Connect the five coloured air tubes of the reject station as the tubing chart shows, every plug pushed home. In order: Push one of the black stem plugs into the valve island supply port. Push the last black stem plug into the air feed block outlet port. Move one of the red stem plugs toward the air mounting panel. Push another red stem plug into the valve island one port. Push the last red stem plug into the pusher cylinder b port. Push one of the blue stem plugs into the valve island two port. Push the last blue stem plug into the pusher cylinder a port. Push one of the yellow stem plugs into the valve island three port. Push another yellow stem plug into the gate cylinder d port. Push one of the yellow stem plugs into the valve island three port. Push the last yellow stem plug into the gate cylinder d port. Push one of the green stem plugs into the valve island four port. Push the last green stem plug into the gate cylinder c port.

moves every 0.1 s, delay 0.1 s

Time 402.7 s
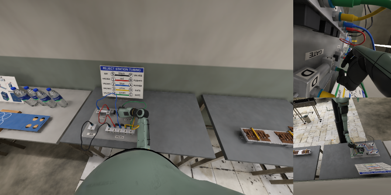C548 R448680381467549580407498463004t522539628i524570631m508555575r486551568e497665264 E485548

R515477482498494499500t500499500m500498509r500499506
R517468485498493499500i500501500m499500507r500499506
R517464489498492499500m499500505r500499505
R515468493498494499500m500500504r500499504
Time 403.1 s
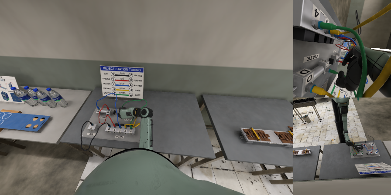C548 R454670373461551577411498455011t522535628i523578630m508552586r486550575e498665264 E485548

R511477496498497499500m500500502
R505488498
R501496500499499500500
hold
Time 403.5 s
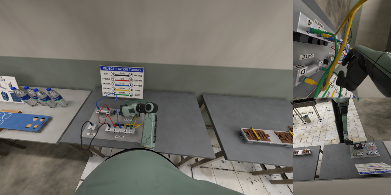C548 R458660370457553573413498450011t522535628i524578630m508552589r486549579e500663270 E485548

hold
R503487499t500499500i500501500
R507472498t500495500i499504500
R514462497498503500500t500492502i499508500
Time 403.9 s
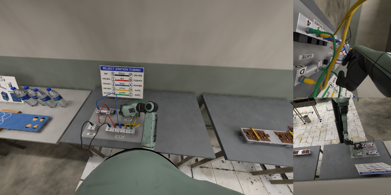C548 R459657370456553572414498450011t522535628i524578630m508552589r486549579e500663271 E485548

R522457497496508501500t500489502i499510500
R532463496492515502500t499489504i498511504
R539474496489521502500t496489509i498508508
R541482497488524504500t496493508i498506508
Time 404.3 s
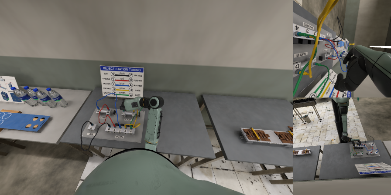C548 R469640368465558574408494461028t522524631i522589632m508552589r486549579e504661277 E485548

R539487497488525505500i499503505
R536492497489525507500t498499501i499502502
R533495497490525508500
R530498498492525510500t502500500
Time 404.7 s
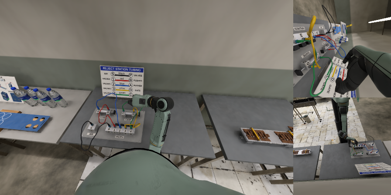C548 R487635367487570571402482500038t518516639i520595640m508552589r486549579e507661276 E485548

R528501499493525511500
R528503499493525511500
R527504499495525512500
R527506499496525513500
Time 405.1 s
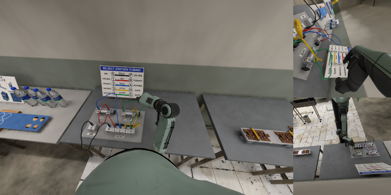C548 R501635366500577564413469539039t520517639i520596640m508552589r486549579e508663270 E485548

R527507498497525513500
R528508497498524513500
R529509496499524513500
R529510494501525513500
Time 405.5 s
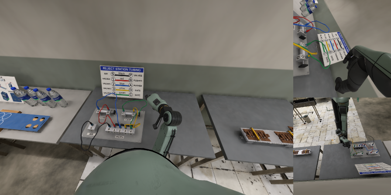C548 R514638364506581558442456568039t520517639i520596640m508552589r486549579e505665260 E485548

R530511493502525513500
R531511490503525512500
R533510487504525511500
R533509483505525511500
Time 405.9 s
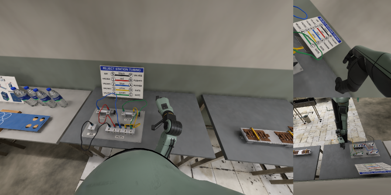C548 R527642361511582556481446582039t520517639i520596640m508552589r486549579e499666248 E485548

R532507481506525510500
R526505483506520508500
R517503487505513505500
R509502494502507501500
